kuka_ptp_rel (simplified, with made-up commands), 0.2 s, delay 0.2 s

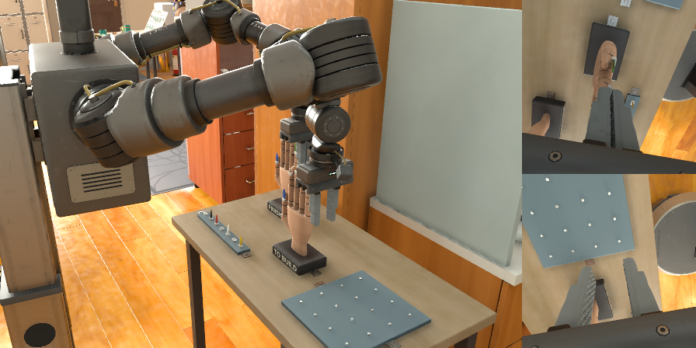R joints 116 37 -121 119 -68 11 71, 465 -270 253, 0 0 -100, -99 -13 0, 30. L joints 111 -13 -112 73 -70 28 94, 528 -61 283, 0 0 -100, -99 -13 0, 1. Torso joints 790. Base. Camera -26 -1089 749, 36 85 -39, 92 -40 -1

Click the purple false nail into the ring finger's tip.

R: PTP_REL {A1 0.03, A2 0.03, A3 0.01, A4 0.11, A5 -0.01, A6 -0.03, A7 0.08}
L: PTP_REL {A1 0.14, A2 -0.02, A3 0.07, A4 0.00, A5 -0.12, A6 0.15, A7 0.00}
L: GRIP(15.1)
